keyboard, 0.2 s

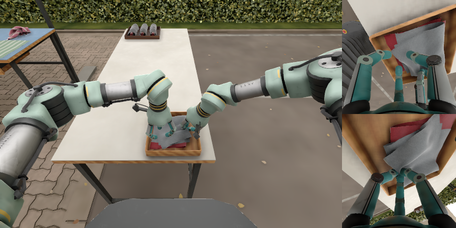R 71 552 466, -32 91 26, -71 -41 58, 0, tips 0 -8 148, 7 5 149, -4 6 148. L -42 515 407, 1 100 4, -21 -4 98, 38, tips 0 27 147, 24 -14 146, -23 -14 146. Base. Head 0 45. Camera 1422, 0 71 70, 100 0 0

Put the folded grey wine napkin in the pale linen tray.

R> f1 s1 q1 z12 L> d5 f5 k1 e2 j2 x1
